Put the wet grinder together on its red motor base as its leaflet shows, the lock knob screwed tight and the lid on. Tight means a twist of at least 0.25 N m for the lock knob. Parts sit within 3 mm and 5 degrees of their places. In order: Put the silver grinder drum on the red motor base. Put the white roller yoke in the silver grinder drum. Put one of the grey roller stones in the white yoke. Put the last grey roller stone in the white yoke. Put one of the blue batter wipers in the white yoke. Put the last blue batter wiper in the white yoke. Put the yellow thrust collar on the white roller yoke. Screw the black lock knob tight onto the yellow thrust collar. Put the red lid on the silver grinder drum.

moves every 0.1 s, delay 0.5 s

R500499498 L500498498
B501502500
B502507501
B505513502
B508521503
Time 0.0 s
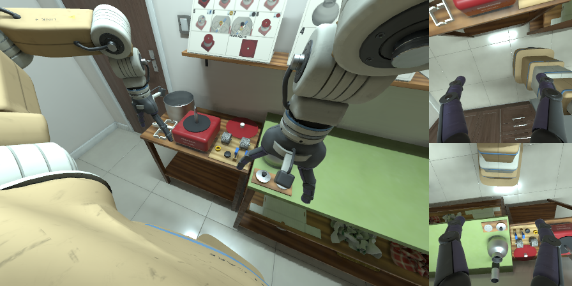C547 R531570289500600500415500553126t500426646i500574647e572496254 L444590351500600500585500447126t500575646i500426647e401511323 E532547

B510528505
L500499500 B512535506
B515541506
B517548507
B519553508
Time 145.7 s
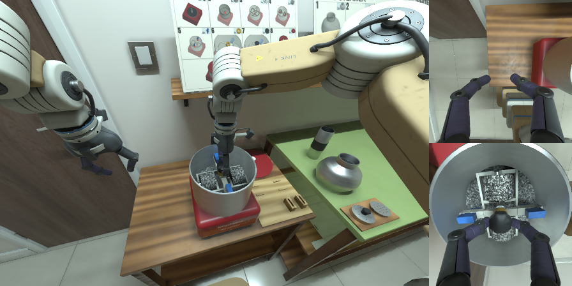C538 R507589334500600500492500400031t500476646i500524646e555505308 L437571314492597523596502527035t500526646i500474647e409487256 E486538

R501499498500559500500i500482494e498501500
R501499498500560500500t500512496i500481494e498501500
R501499498500560500500e498501500
R501499499500559501500t500511496i500482494e498501500
R501499499500561501500
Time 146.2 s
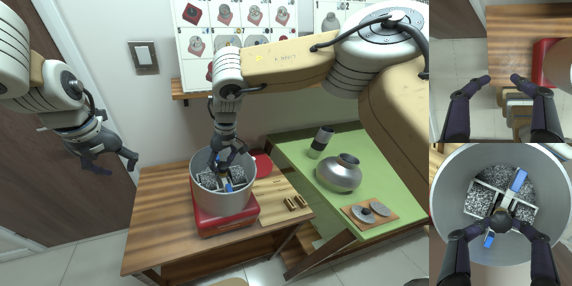C538 R507589334500600500409500458031t500476646i500524646e555505308 L437571314492597523596502527035t500526646i500474647e409487256 E486538

R501499499500561500500e498502500
R501499499499557500500
R501498499500537500500t500513496i500481493
R501499499t500514496i500479493
Rt500515495
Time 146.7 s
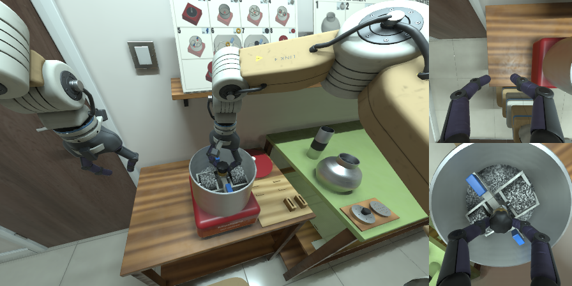C538 R507589334500600501419499558031t500476646i500524646e555505309 L437570314492597523596502527035t500526646i500474647e409487256 E486538

R501498499500500500500
Rt500514495
Rt500511497i500484495
R501499499500499500500t500504499i500495499
R501498499500498500500t500499500i500501500
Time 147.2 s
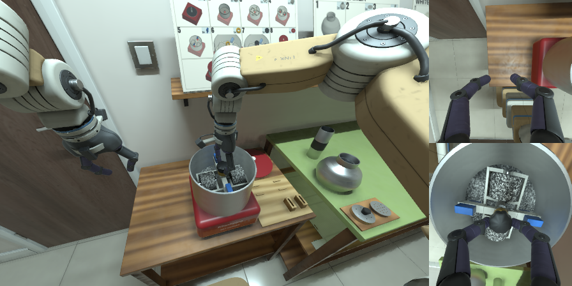C538 R508589334500600500461500592031t500476646i500524646e555506309 L437570314492597523596502527035t500526646i500474647e409487256 E486538

R501498499500496500500t500497500i500503500
R501499498500490500500t500495500i500505500
R500499498500472500500t500495500i500506500e498494496
R500499498500454500500i500504500
R501498499500443500500
R501499499500442500500e497491494
R501499499500441501500
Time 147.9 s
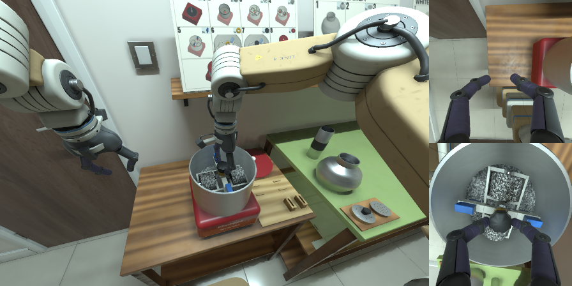C538 R508589334500600500454500589038t500472646i500527646e555506309 L437570314492597523596502527035t500526646i500474647e409487256 E486538

R500499498500441500500
R501499499500441500500
R501499499500440500500
R501498499500441500500e498499498
R500498498500440500500e499502501
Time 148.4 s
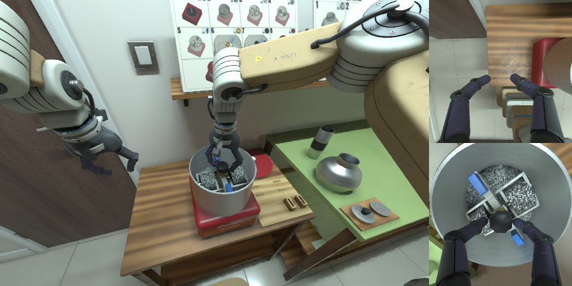C538 R508589334500600500401500516045t500469646i500531646e554501306 L437571314492597523596502527035t500526646i500474647e409487256 E486538

R500499499500441500500
R500499499500441500500e498501500
R501499499501440500500e500502501
R501498499501442501500e500502501
R501498499500441500500e499501500
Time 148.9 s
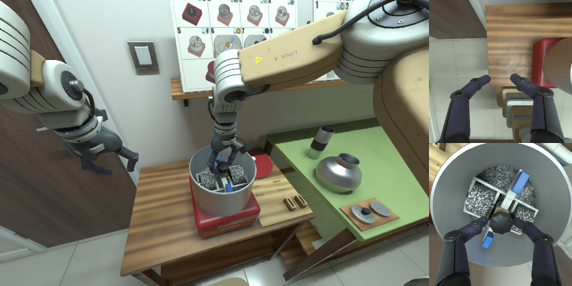C538 R508589334500600500437500423045t500469646i500531646e553499304 L437571314492597523596502527035t500526646i500474647e409487256 E486538

R501499498500442500500e497502501
R500499498500441500500e497501500
R500499499500441500500e498501500
R501498499501441500500e498502501
R501499499501441500500e499503502
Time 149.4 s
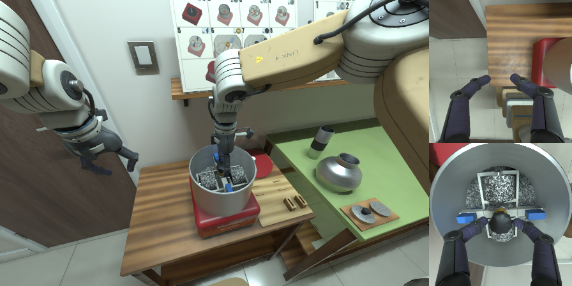C538 R508589334500600500535500406045t500469646i500531646e553498304 L437570314492597523596502527035t500526646i500474647e409487256 E486538

R501499499500441500500
R500499499500442500500e498501500
R500498499500440500500e499503502
R501499499500441500500
R501499499500440500500
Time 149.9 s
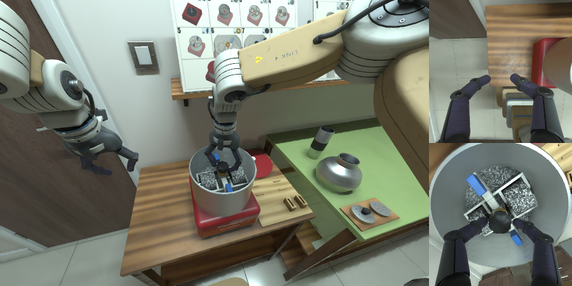C538 R508589334500600500599500484045t500469646i500531646e553498304 L437571314492597523596502527035t500526646i500474647e409487256 E486538

R501499498500444500500
R501498498500464500500
R501498499500485500500
hold
hold
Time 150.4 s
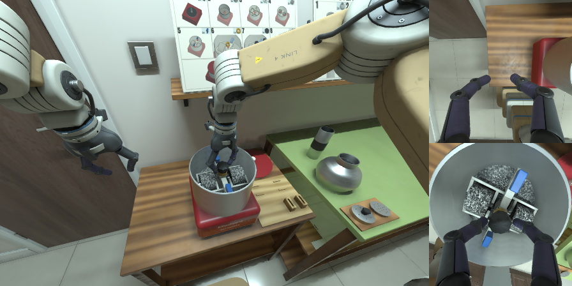C538 R507589334500600500564500577045t500469646i500531646e552497303 L437571314492597523596502527035t500526646i500474647e409487256 E486538

Rt500505500i500496500
hold
Rt500505500i500496500
Rt500505500i500496500
Rt500500501i500496500
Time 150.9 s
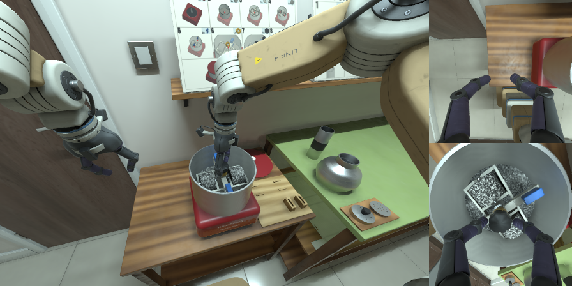C538 R508589334500600500536500593045t500469646i500531646e551496301 L437571314492597523596502527035t500526646i500474647e409487256 E486538

Rt500499500i500496501
Rt500502499i500499500
Rt500516495i500482494
Rt500529488i500465482
Rt500536482i500454472
R500499499500504501500i500455473
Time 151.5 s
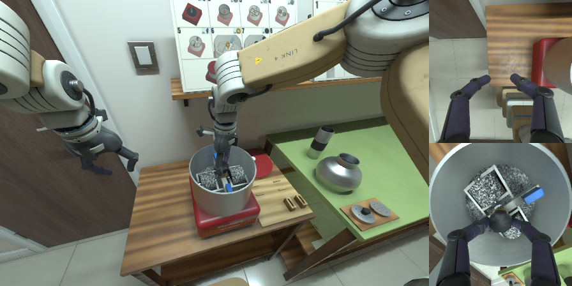C538 R508589334500600500536500593032t500474646i500524646e551496301 L437571314492597523596502527035t500526646i500474647e409487256 E486538

R500499499500523501500i500454473
R500498500500545500500
R500498500500558500500
R501499500500560500500
R501498500500562500500
R501498500500560500500
R501499500500560500500
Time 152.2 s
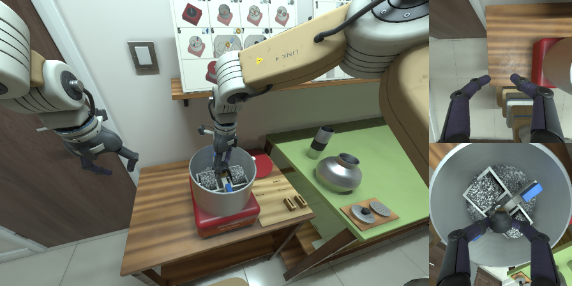C538 R507589334500600500563501578029t500477645i500523646e552497303 L437571314492597523596502527035t500526646i500474647e409487256 E486538

R501498500500562500500
R502498500500562500500
R502499500500561500500e499505503
R502498500500560499500e497500499
R502498499500561499500e497500499
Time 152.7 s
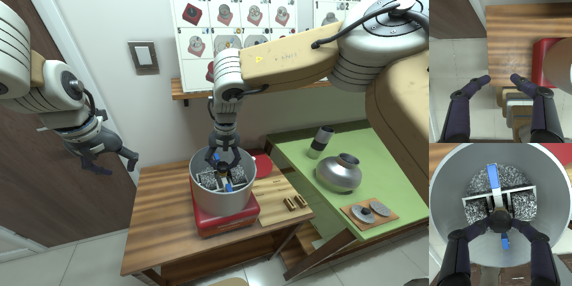C538 R507589334499600500599501484029t500477645i500523646e554503307 L437571314492597523596502527035t500526646i500474647e409487256 E486538

R502499499500562500500e498501500
R502498499500561500500e499500500
R502498499500561500500e498501500
R502498499500561500500e498501500
R502498499500561500500e499501500
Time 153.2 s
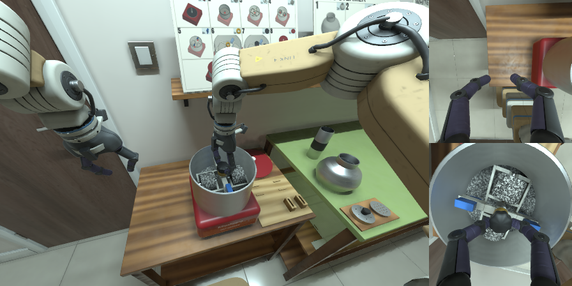C538 R507589334500600500533500406029t500477645i500523646e555505309 L437571314492597523596502527035t500526646i500474647e409487256 E486538

R502498498500561500500e498501500
R502498498500560500500e498500500
R502498498500559500500e498501500
R501498498500554500500e498500500
R501498498500546500500
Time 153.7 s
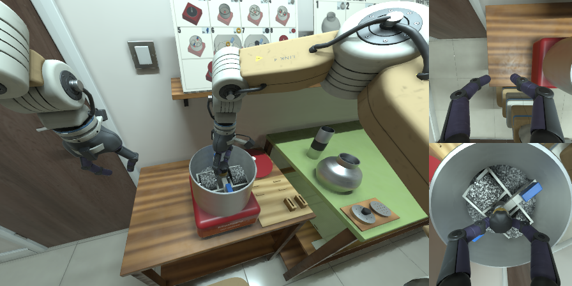C538 R507589334500600500433500425029t500477645i500523646e555505308 L437571314492597523596502527035t500526646i500474647e409487256 E486538

R501498498500537500500e498502501
R501498498499528500500e498499498
R501498498500517500500
hold
hold
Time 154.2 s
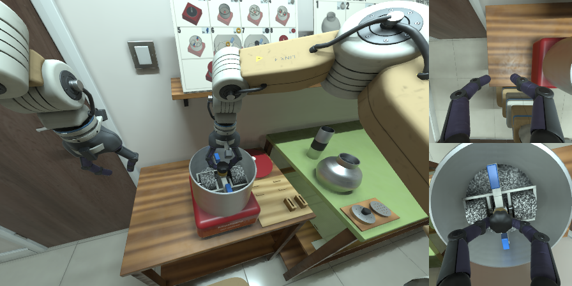C538 R507589334500600501401500512029t500477645i500523646e555505309 L437571314492597523596502527035t500526646i500474647e409487256 E486538

hold
Rt500518494i500474490
Rt500499500i500499500
Rt500498500i500502500
Rt500496500i500503500
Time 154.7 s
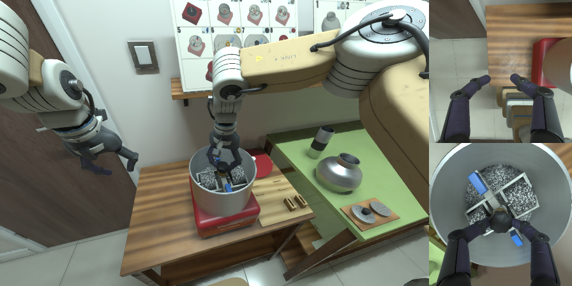C538 R507589334500600500407500536029t500477645i500524646e555505308 L437570314492597523596502527035t500526646i500474647e409487256 E486538

Rt500490500i500509500
Rt500490500i500510500
Ri500507500
hold
hold
hold
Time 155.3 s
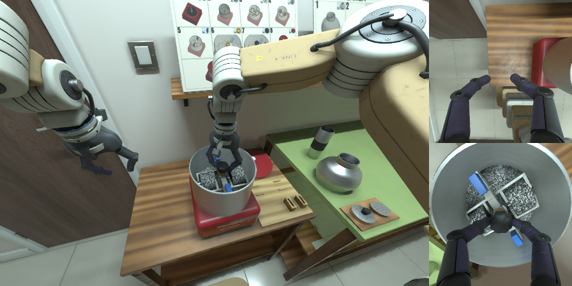C538 R507589334500600500407500537037t500473645i500527646e555505308 L437570314492597523596502527035t500526646i500474647e409487256 E486538

R500489499t500502500i500496500
R502479500t500511499i500483497
R509472504502497501500t500505500i500493499
R519472511504495501500t500499501i500503501
R532480520507492501500
R541490527508490500500i500506501e532492498
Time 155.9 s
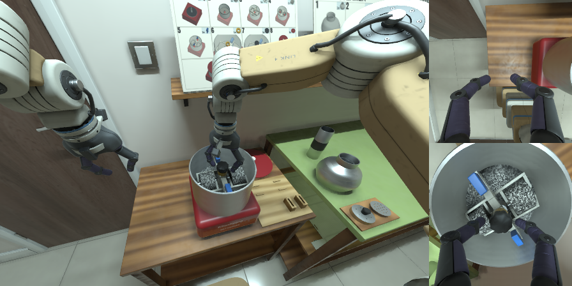C538 R508589334500600500407500537054t500464645i500535646e555504308 L437570314492597523596502527035t500526646i500474647e409487256 E486538

R546497530509489500500e535495498
R547499531509489500500
R546504531510489500500
R543508533510489500500
R538516534510490500500e531521508
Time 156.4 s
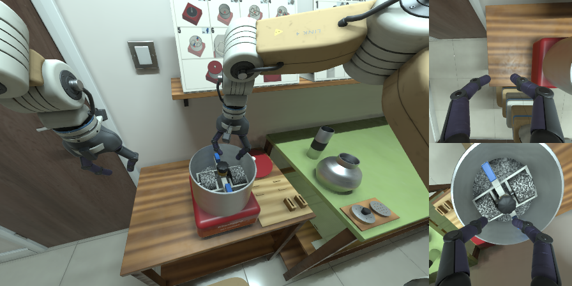C538 R517578341498600507404496529048t500467646i500532647e565498305 L437570314492597523596502527035t500526646i500474647e409487256 E486538

R534523535510490499500e527530512
R525531534509491499500e520536514
R519537533509492499500e512536514
R513542532509492499500
R509543530508493498500
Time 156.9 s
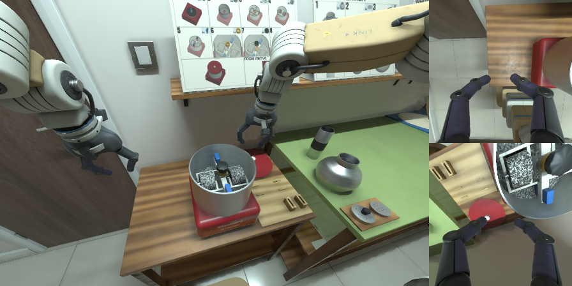C538 R539580358495597522401492509049t500467646i500533647e583501306 L437570314492597523596502527035t500526646i500474647e409487256 E486538

R508545529508493498500
R507544529508493499500e497540511
R508544529508493499500e494541510
R508545529508493499500
R506544527508494499500
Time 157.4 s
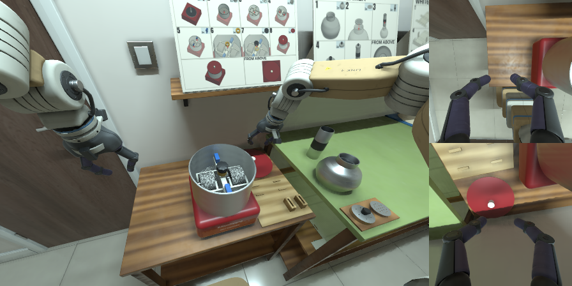C538 R550598376492593535400494492049t500467646i500533647e589518312 L437571314492597523596502527035t500526646i500474647e409487256 E486538

R505542523507495500500
R503535513505497500500
R500524504
R497512499
hold
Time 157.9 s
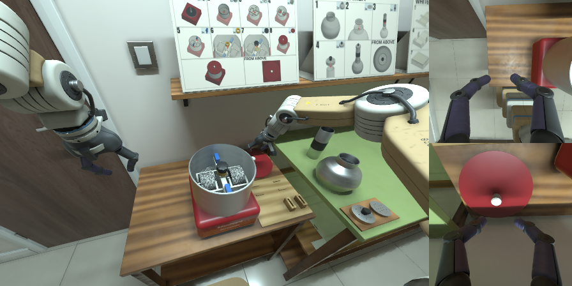C538 R555622392489589544402499480049t500467646i500533647e586537316 L437570314492597523596502527035t500526646i500474647e409487256 E486538

hold
hold
hold
hold
R499498498
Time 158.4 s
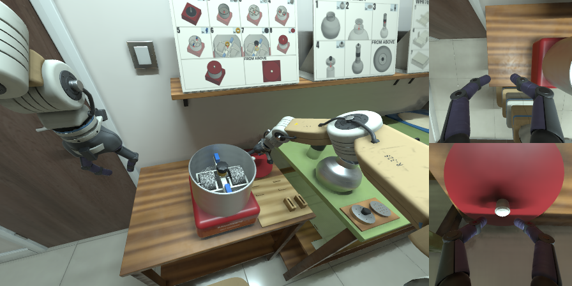C538 R556635397488587548403500476049t500467646i500533647e582546317 L437570314492597523596502527035t500526646i500474647e409487256 E486538

R498497498
hold
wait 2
R499506498
R499514498500499500500
R499519498
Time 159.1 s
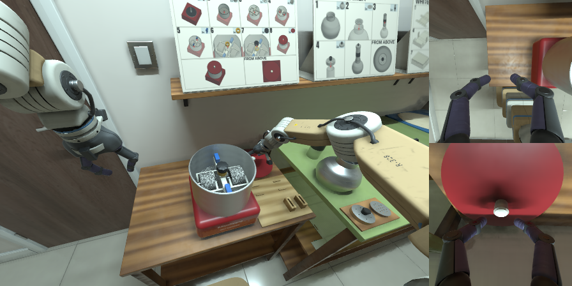C538 R555635397488587548403500476049t500467646i500533647e582546317 L437571314492597523596502527035t500526646i500474647e409487256 E486538

R499517499
R499510498
hold
hold
hold
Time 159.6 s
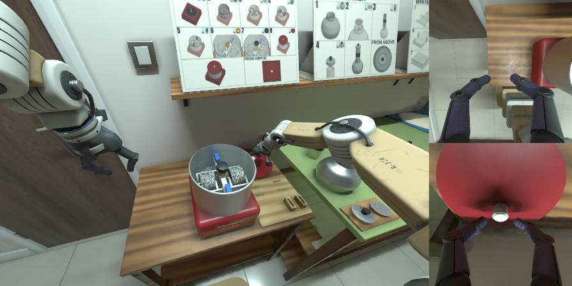C538 R555640397487587548403500475049t500467646i500533647e580550317 L437571314492597523596502527035t500526646i500474647e409487256 E486538

Rt500506500i500494500
Rt500512500i500488500
Rt500513500i500488500
Rt500512500i500488500
Rt500503499i500496499
Rt500509495i500486494
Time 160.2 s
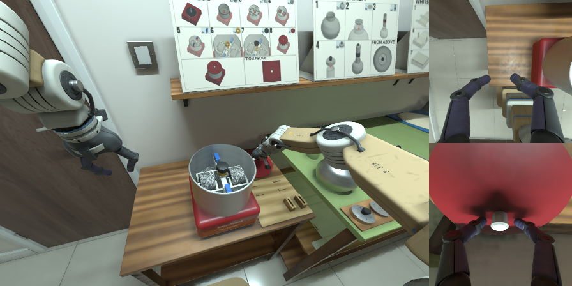C538 R555644397487587548403500475049t500467646i500533647e579553317 L437570314492597523596502527035t500526646i500474647e409487256 E486538

Rt500517492i500474488
Rt500520491i500471486
R500497499t500521491i500470486
Ri500471487
hold
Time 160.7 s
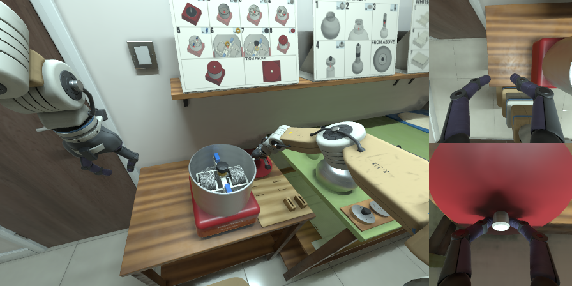C538 R555643397487587548403500475027t500478647i500522647e579553317 L437570314492597523596502527035t500526646i500474647e409487256 E486538

hold
hold
hold
R500496498
hold
